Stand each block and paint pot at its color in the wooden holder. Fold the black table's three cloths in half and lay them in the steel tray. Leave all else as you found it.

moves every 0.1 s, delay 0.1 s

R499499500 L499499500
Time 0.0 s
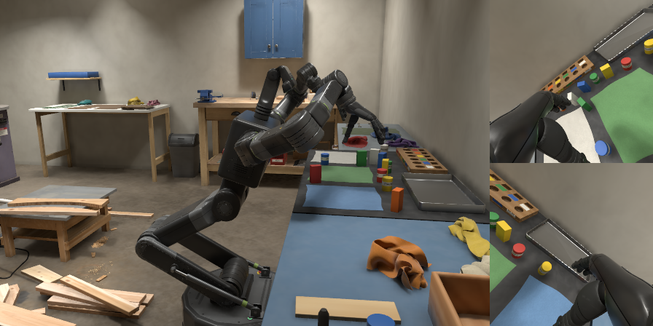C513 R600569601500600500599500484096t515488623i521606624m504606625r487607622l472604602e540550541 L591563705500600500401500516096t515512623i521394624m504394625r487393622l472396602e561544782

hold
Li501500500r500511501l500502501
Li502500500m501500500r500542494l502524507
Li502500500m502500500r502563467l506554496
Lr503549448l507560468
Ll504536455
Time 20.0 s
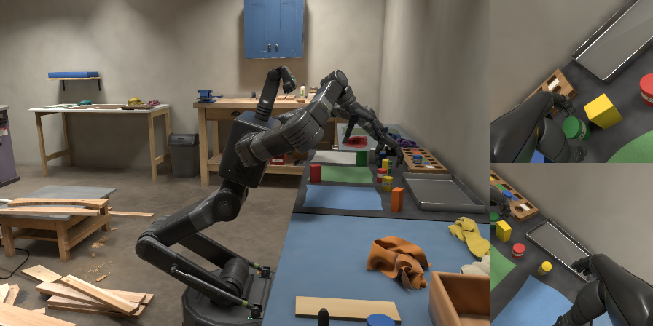C513 R600569601500600500599500484096t515488623i521606624m504606625r487607622l472604602e539550541 L646607670500600500405500532057t515489624i524417625m506417625r490460566l479461560e593556752

Lt500496500i500505500m500505500
Lt500496500i500505500m500505500
Lt500496500i500505500m500505500
Lt500496500i500505500m500505500
Lt500496500i500505500m500505500
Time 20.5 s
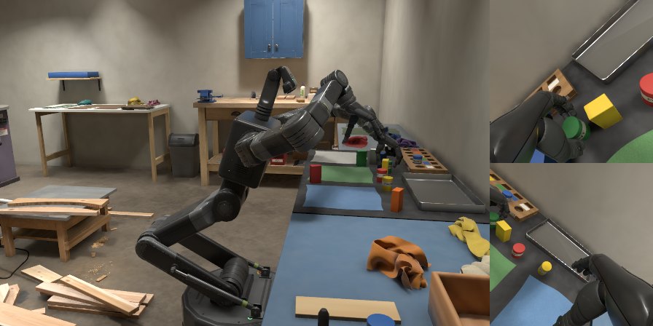C513 R600569601500600500599500484096t515488623i521606624m504606625r487607622l472604602e539550541 L646607670500600500405500532041t515482624i524426625m506426625r490460566l479461560e593556752

Lt500496500i500505500m500505500
Lt500496500i500505500m500505500
Lt500495500i500505500m500505500
Lt500496499i499502499m500502499
Lt501487497i499505498m500505497r500500498l500500498
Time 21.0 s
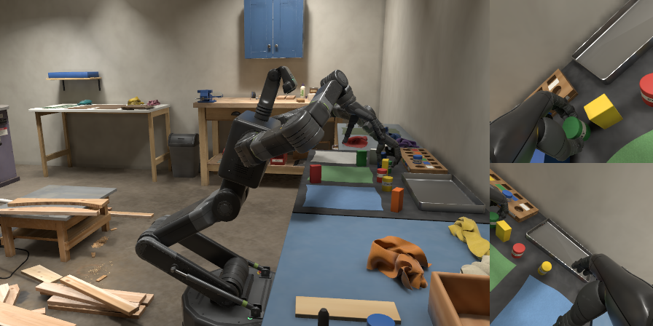C513 R600569601500600500599500484096t515488623i521606624m504606625r487607622l472604602e539550541 L646607670500600500405500532031t515478625i524432626m506432626r490460566l479461560e593556752

Lt501479494i498509497m500508496r500500497
Lt501478494i499510497m500509496r500500497l501500497
Li498511497m500510496r500500497
Lm500510497r500500497l501499497
Lr500500497
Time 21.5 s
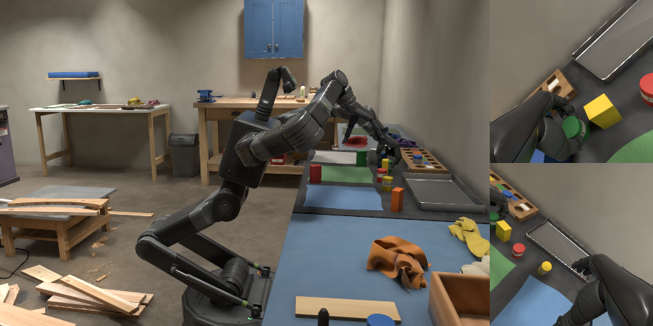C513 R600569601500600500599500484096t515488623i521606624m504606625r487607622l472604602e539550541 L646607670500600500405500532029t515476624i524433625m506433625r490460563l479461557e593556752

Lr500500497l500500498
Lt502479494r500499497l500500498
hold
L499497500
L499491500r499499498l500499498
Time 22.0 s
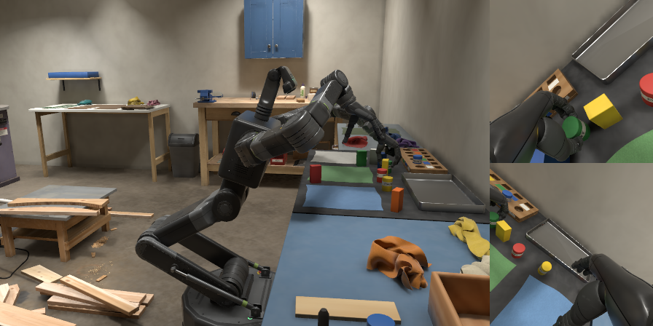C513 R600569601500600500599500484096t515488623i521606624m504606625r487607622l472604602e539550541 L646607670500600500405500532029t515476624i523433625m506433625r490459558l479460553e593556752

L499483500
L499471501
L500461501r500499499l500499499e496484497
L503454503e496481496
L507455506e495482495
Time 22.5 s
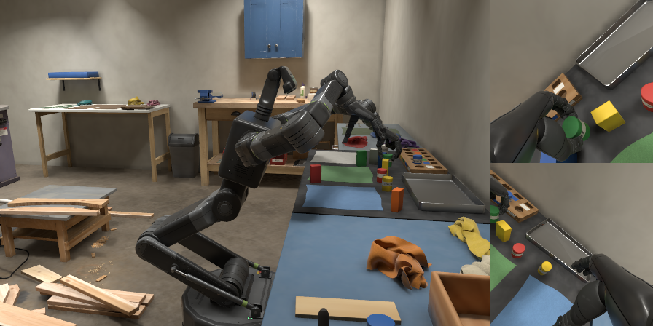C513 R600569601500600500599500484096t515488623i521606624m504606625r487607622l472604602e539550541 L646596670500600500405500532028t515476624i523433625m506433625r490458556l478458551e591551751

L518466514500499500500
L528480521500498500500
L536492527500497500500
L538498528
L539501529500498500500
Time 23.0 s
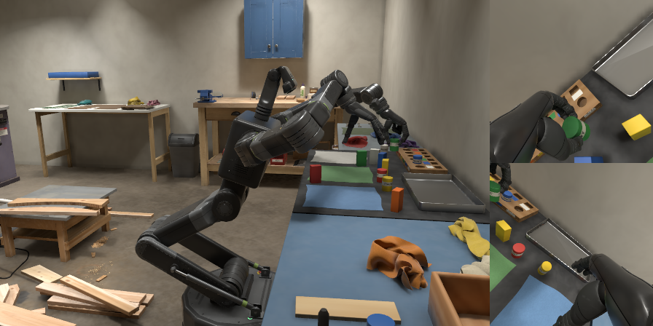C513 R600569601500600500599500484096t515488623i521606624m504606625r487607622l472604602e539550541 L656585677500600500405500530028t515476624i523433625m506433625r490457556l478458551e591549751

L538501528500497500500
L538501528500497499500e505507493
L538502528500497499500e506507490
L538505528e507507487
L535510526500498500500
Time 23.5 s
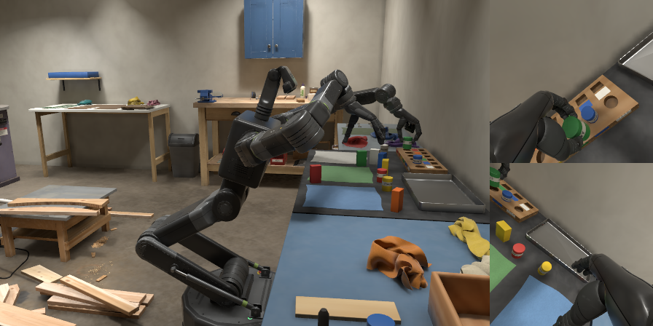C513 R600569601500600500599500484096t515488623i521606624m504606625r487607622l472604602e539550541 L676586692499600500403500526028t515476624i523433625m506433625r490457556l478458551e594554747

L524519517500498499500
L512526509
L503525502
L500516501
L499507500
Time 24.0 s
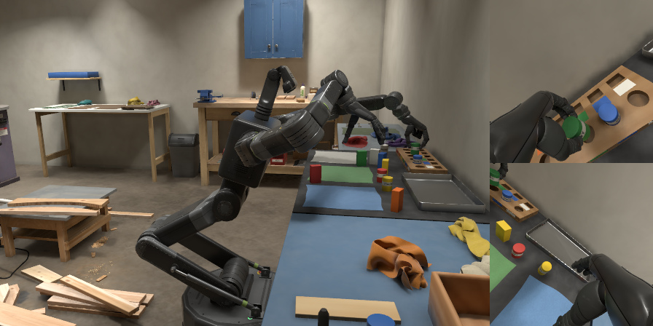C513 R600569601500600500599500484096t515488623i521606624m504606625r487607622l472604602e539550541 L685596698500600500403500524028t515476624i523433625m506433625r490457556l478458551e596559746

hold
hold
hold
hold
L498500500501500499500
L497502500502500498500
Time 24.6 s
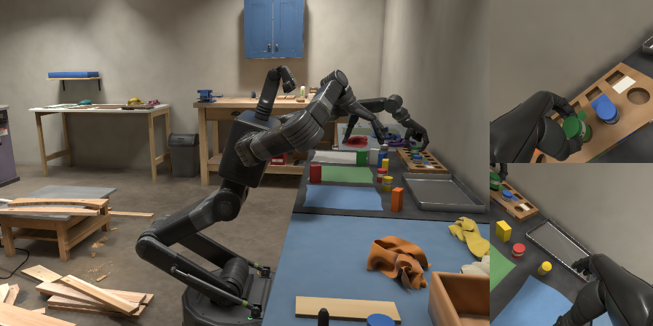C513 R600569601500600500599500484096t515488623i521606624m504606625r487607622l472604602e539550541 L685597698500600500403500524028t515476624i523433625m506433625r490457556l478458551e596560747

L498502501
L499502501
L499502500
L498504500
L498504500
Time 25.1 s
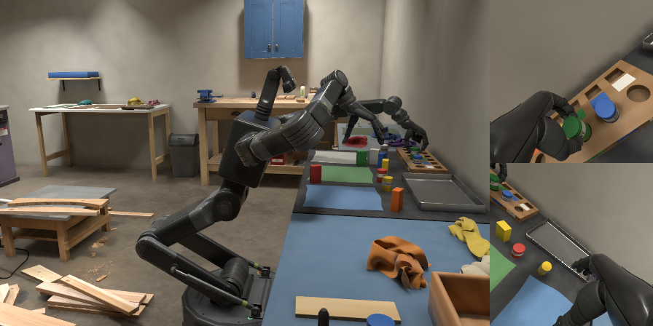C513 R600569601500600500599500484096t515488623i521606624m504606625r487607622l472604602e539550541 L685599698502600501403501524028t515476624i523433625m506433625r490457556l478458551e596560748

L499504501
L499503500
L499504500
L499504500
L499504500
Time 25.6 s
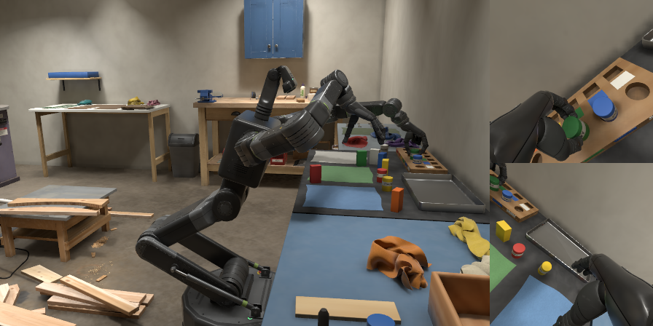C513 R600569601500600500599500484096t515488623i521606624m504606625r487607622l472604602e539550541 L685602698502600501403501524028t515476624i523433625m506433625r490457556l478458551e596561748

L499504500i499510498m499511496r500499500
L498504500
L498504501
L499503501
L499504500
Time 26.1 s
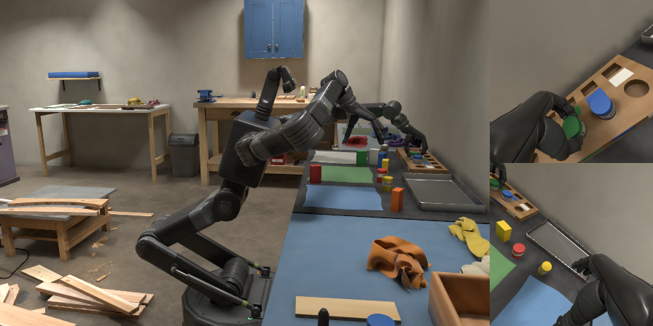C513 R600569601500600500599500484096t515488623i521606624m504606625r487607622l472604602e539550541 L685604698502600501403501524028t515476624i524432625m505433625r490457556l478458550e596562749

L499504500
hold
L499499500
hold
hold
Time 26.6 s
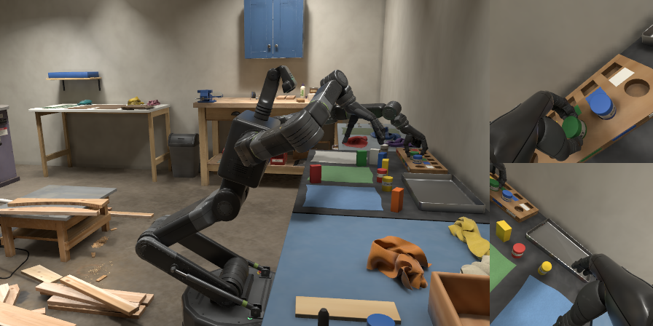C513 R600569601500600500599500484096t515488623i521606624m504606625r487607622l472604602e539550541 L685604698502600501403501524028t515476624i524432625m505433625r490457556l478458550e596563749

hold
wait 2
Lt501489498i499506499m500506498
Lt500499500i500501500m500501500
Lt500501500i500499500m500499500
Lt500501500i500498500m500498500
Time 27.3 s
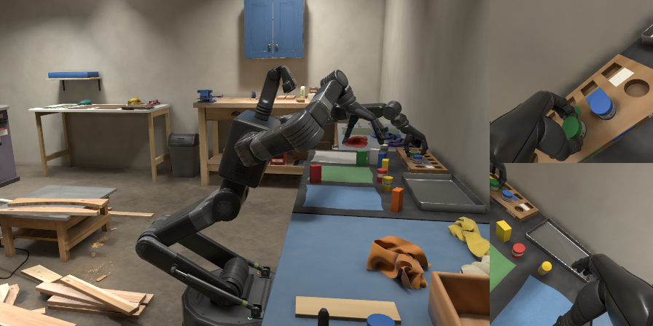C513 R600569601500600500599500484096t515488623i521606624m504606625r487607622l472604602e539550541 L685604698502600501403501524031t515478624i524431626m505432625r490457556l478458550e596563749

Lt500501500i500498500m500498500
Lt500502500i500497500m500498500
Lt500508500i500492500m500492500r500501502l500501501
Lt500510500i500489500m501489500r500502506l501502505
Lt500507500r500501504l500502504
Lr500503504l500500504
